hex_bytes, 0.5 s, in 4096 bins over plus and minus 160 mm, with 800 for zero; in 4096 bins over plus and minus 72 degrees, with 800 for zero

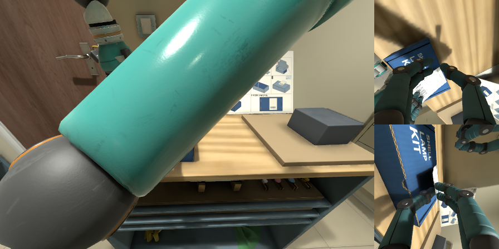R -70 168 270, 0 37 93, 1 -93 37, 0, tips 0 -9 146, 12 4 145, -12 5 145. L -159 131 366, 9 98 20, 41 -22 89, 13, tips 0 16 146, 12 -14 146, -12 -14 147. Base. Head 0 31. Camera 276, 0 52 85, 100 0 0

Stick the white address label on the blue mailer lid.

81A7DA7D38247EF806FFF8008008008008008008008008007AB81E837800800800E52800800800800800800800800800800800800800800
